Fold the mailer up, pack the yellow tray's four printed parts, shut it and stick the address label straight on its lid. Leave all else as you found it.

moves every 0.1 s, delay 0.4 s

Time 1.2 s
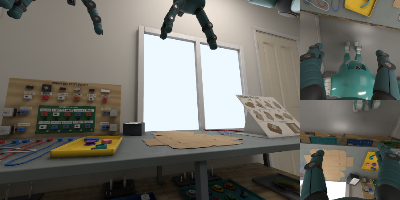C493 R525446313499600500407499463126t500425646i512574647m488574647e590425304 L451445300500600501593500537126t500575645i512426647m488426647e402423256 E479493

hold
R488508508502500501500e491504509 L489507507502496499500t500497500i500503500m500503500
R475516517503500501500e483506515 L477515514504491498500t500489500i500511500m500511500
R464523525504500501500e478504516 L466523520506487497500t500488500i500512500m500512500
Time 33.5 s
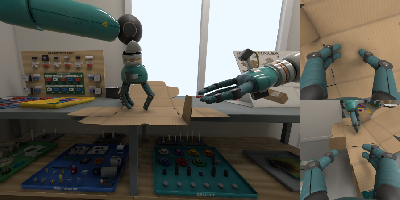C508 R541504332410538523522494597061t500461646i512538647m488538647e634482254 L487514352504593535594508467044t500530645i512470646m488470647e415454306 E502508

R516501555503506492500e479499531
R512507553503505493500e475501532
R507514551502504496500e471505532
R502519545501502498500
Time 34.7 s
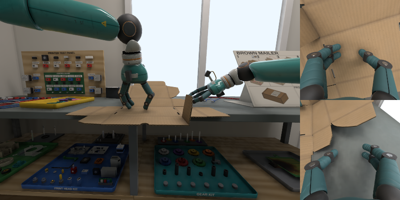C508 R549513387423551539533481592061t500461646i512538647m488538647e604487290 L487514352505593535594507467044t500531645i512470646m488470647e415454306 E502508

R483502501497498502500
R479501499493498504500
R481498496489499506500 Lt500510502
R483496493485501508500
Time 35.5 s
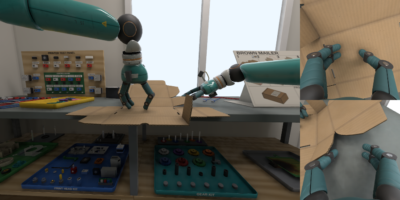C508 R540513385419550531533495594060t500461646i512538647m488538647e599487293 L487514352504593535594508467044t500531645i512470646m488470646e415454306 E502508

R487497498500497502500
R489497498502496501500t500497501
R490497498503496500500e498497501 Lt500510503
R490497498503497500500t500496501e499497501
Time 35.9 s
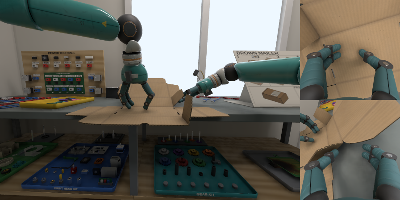C508 R533511381415547521533519592058t500463645i512538647m488538647e596486295 L487514352504593535594508467044t500531645i512470646m488470646e415454306 E502508

R491498499503497500500e498498501
R494500500
hold
Lt500511502
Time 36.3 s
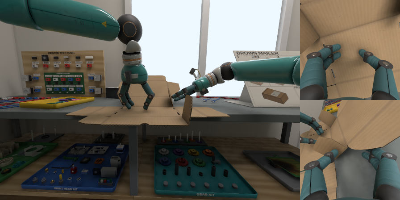C508 R528509380413546518528516595060t500461645i512538647m488538647e594486296 L487514352505593535594508467044t500530645i512470646m488469646e415454306 E502508

hold
R499501501501499500500t500503500m500495499
R496499499505497499500t500511500
R493497497509494499500m500495500
R492496496511492499500t500505500m500495500
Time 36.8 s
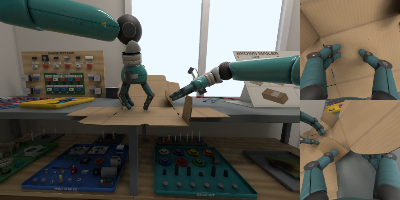C508 R526508379413545517526514596062t500460645i512538647m488538647e594486296 L487514352505593535594507467044t500530645i512470646m488469647e415454305 E502508

R490496496512492498500t500505500m500495500 L499515500
R490496496512492498500t500501500m500499500
R490496495512492498500t500514497i500489499m500492499
R489496495512492498500t500526491i500479496m500482495
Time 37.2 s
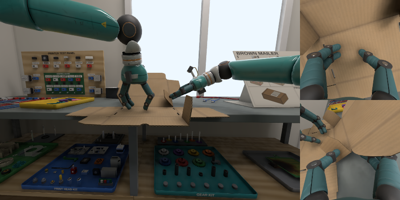C508 R525507378412545516520505598052t500467646i512539646m488533646e594486296 L487514352505593535594507467044t500530645i512470646m488469647e415454305 E502508

R490496495512492499500t500533486i500473493m500475492 Lt500512501
R490498493509493500500t500519492i500484496m500485495
R490502491506494500500t500508499i500490499m500492499
R489503489505495501500t500497505i500495501m500501503
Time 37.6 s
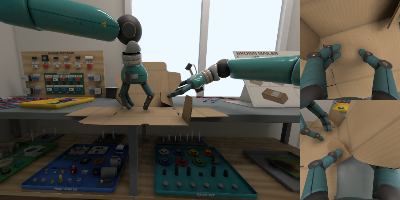C508 R521505375411544514509487599041t500474645i512535646m488528646e594487296 L487514352505593535594507468044t500530645i512470646m488469647e415454305 E502508

R488505488504496501500t500493506i500497501m500504503 Lt500512502
R489509489500498501500t500490506i500499501m500505503
R492512490496501502500t500495503i500498500m500503502
R494513489494502502500i500499501m500503502 Lm500496502
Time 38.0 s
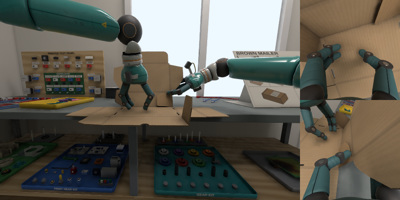C508 R518504371410542511501475597005t500494638i512522644m488510641e595489295 L487514352504593535594508468044t500530645i512470646m488469646e415454306 E502508

R496512489495502501500i500499500 Lt500511503
R496510492501500500500t500499501i500499500m500502501e507504495
R497509494507497499500t500498501i500499500
R498508494510495499500
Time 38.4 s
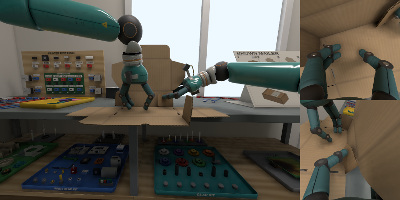C508 R515507366409539510500477597016t500486644i512523646m488514645e597493293 L487514352504593535594508468044t500531645i512470646m488470646e415454306 E502508

R497509494510495499500i500498500
R498511496506497499500t500499500m500498499
R498512498
R499513500m500496499
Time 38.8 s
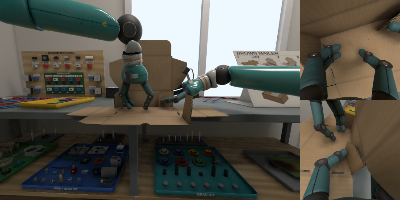C508 R513510363408539510499472596022t500485645i512527647m488519647e599495290 L487514352505593535594508468044t500530645i512470646m488469647e415454306 E502508

R500513500
hold
R500508500
Rm500496499
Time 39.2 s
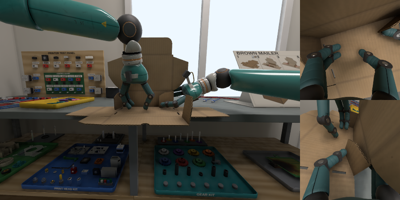C508 R513513362408539511496465594026t500483645i512530647m488522647e600498289 L487514352505593535594507468044t500530645i512470646m488469647e415454306 E502508

Lt500512502
R501508500 L499512500t500516501i500496500m500492501
R501509500 L499498499t500526500i500488500m500481501
R501511500 L498481497t500538497i500480500m500469499
R501512500 L495461489t500530496m500479498
R501513500 L489451481500499499500t500505499m500493499
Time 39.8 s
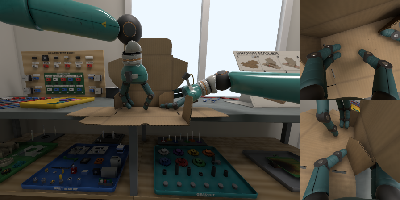C508 R513514362408538510496465594026t500484645i512530648m488523647e599499289 L487514352505593535594508468044t500530645i512470646m488470647e415454306 E502508

L483455478497496496500t500491502m500503500
R501513500 L480465479492492492500t500487502
L478482484487486485500
L476497489484482479500m500502500e462506479
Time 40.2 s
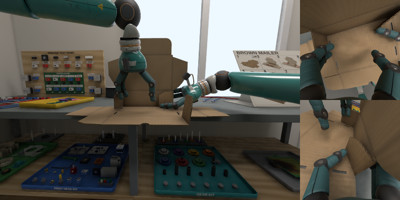C508 R512514362408537510496465594026t500484645i512531648m488523647e599499289 L485502348504594534594508468100t500565643i512452647m488444646e414449304 E502508

L474504492482480477500
L475504492482479477500
L475505492482479477500
L475505492482480476500
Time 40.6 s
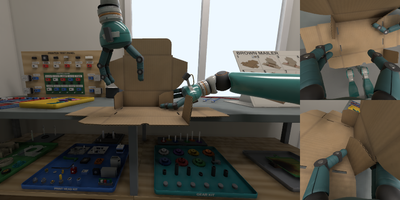C508 R512514362408537510496465594026t500484644i512531648m488523647e599499289 L477490339516596524598488483087t500553645i512450646m488448647e402444297 E502508

L475505492482480476500
L475505492482480477500
L476505491482480477500
L476506490482480477500
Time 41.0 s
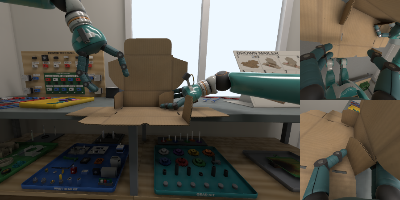C508 R512514362408537510496465594026t500484644i512531648m488523647e599499289 L466492335545589508587454521086t500553645i512450646m488449647e385449286 E502508

L476506490482480477500
L476506490482479476500
L478508489482480476500
L482512487482480477500
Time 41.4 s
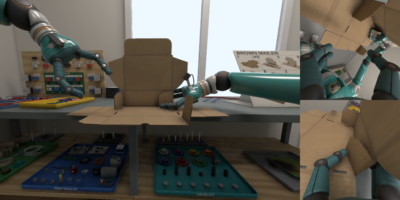C508 R513514362408537510496465594026t500484644i512531648m488523647e599499289 L457494330572570505555439557086t500553645i512450646m488449647e372453269 E502508

L493521484482480476500
L503531480482479476500
L508536478481479476500
L509536478482480477500
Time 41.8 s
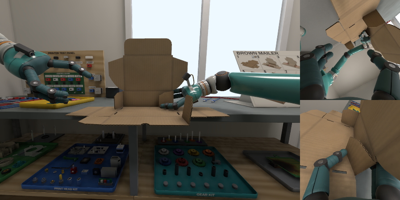C508 R513514362408537510496465594026t500484644i512531648m488523647e599499289 L447496325589543515512446583086t500553645i512450646m488449647e365451253 E502508

L509538480483480478500
L510538483485482480500e499532515
L518533492490488487500e502534521
L526525501e504533520
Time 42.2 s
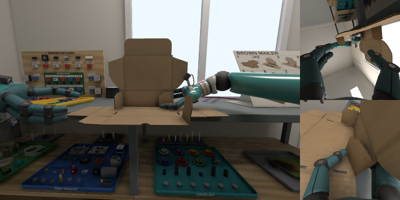C508 R512514362408537510496465594026t500484644i512531648m488523647e599499289 L448509316592517536469474591086t500553645i512450646m488449647e364450247 E502508

L528514504e505525517
L524502503e504514511
L512487502499504501500
L500478501498509503500
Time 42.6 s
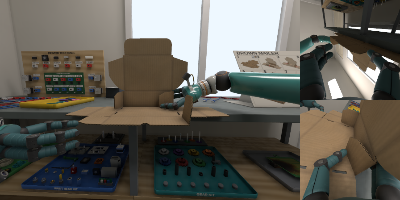C508 R513514362408537510496465594026t500484644i512531648m488523647e599499289 L455523310585503553447500585086t500553645i512450646m488449647e363463253 E502508

L495473501498514505500
L497472501497516507500
L501474501497518510500
L506477500496519512500
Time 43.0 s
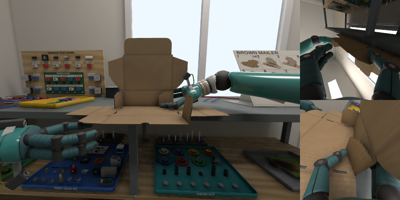C508 R512514362408537510496466594026t500484644i512531648m488523647e599499289 L463521311587505550450500587086t500553645i512450646m488449647e365469258 E502508

L512483500496517515500
L518488501497515517500
L523494501497513519500t500499501
L526501501497510521500e513492529
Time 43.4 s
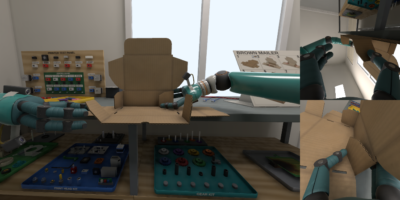C508 R512514362408537510496465594026t500484644i512531648m488523647e599499289 L462510310595518527473499596086t500553645i512450646m488449647e364456253 E502508

L526507501498506520500t500498501
L522511501499503517500t500498500
L515511500500501512500
L507506501
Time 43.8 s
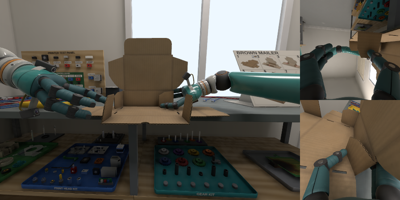C508 R513514362408537510496465594026t500484644i512531648m488523647e599499289 L470506310590543506494500600087t500553646i512450646m488449647e367453258 E502508

L501503501
hold
hold
L495498499511505499500t500501500
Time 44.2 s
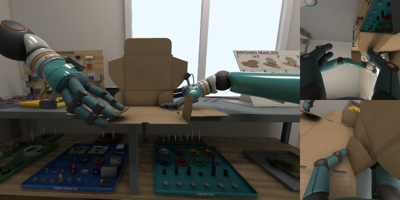C508 R512514362408537510496466594026t500484644i512531648m488523647e599499289 L478510310579561502498499600085t500551646i512450646m488449647e373449270 E502508

L490496499523510499500
L493500501529512498500
L499506506531513498500
L505512511532513498500
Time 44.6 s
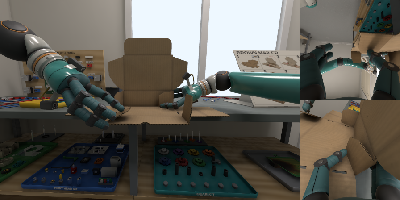C508 R512514362408537510496465594026t500484644i512531648m488523647e599499289 L478510310579561503499497600085t500551646i512450646m488449647e374449271 E502508

L509515515531513498500t500501499
L509514520528511498500
L508511525522509498500
L505506528513505499500
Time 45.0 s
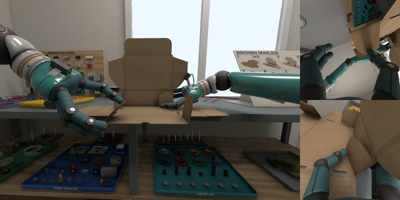C508 R513514362408537510496465594026t500484644i512531648m488523647e599499289 L476511311582556514516455588086t500552646i512450646m488449647e370451265 E502508

L502501527
L500491514
L500483501t500499501
L500478494
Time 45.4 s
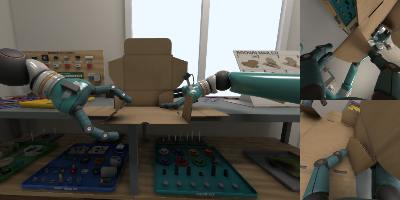C508 R512514362408537510496465594026t500484644i512531648m488523647e599499289 L480516320586547520526426562087t500553645i512450646m488449647e371460270 E502508

L499476495
L500476499498500500500
L500476505497499499500
L500478512496498500500m500502500
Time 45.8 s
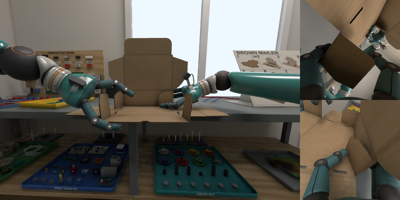C508 R513514362408537510496465594026t500484644i512531648m488523647e599499289 L480511324586547521527425561087t500553645i512450646m488448647e372461272 E502508

L499481517494498501500e505490506
L500486522492496502500m500503500e509489511
L500491524491495502500i500505501
L500495523491495502500i500508501
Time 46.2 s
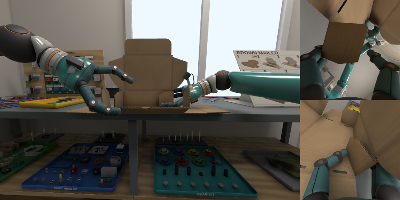C508 R512513361408537510496466594025t500485644i512531648m488523647e599499289 L480501324586547521525426562088t500552646i512447646m488447647e372456270 E502508

L499498521492496501500i500511502m500503500
L500500514496497501500i500513502m500503500
Li500515501m500501500
Li500517501m500499500
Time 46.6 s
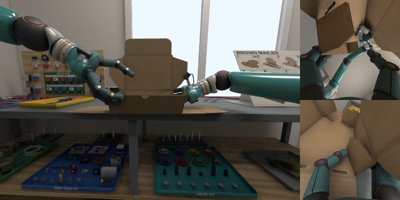C508 R512514362408537510497466594025t500485644i512532648m488523647e599499289 L480495333584551520523435572090t500552646i512441646m488448647e375452274 E502508

Li500518501
Li500517501
Li500517501
Li500515500
